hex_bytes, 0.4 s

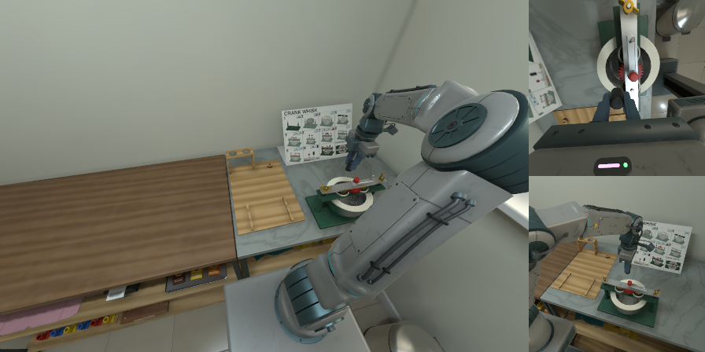R 331 451 503, -2 100 0, 20 0 -98, 23. Base. Head -14 46. Camera 695, 0 72 70, 100 0 0

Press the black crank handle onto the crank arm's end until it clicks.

BE198E7B97ED7F07DEDCF800800800800800
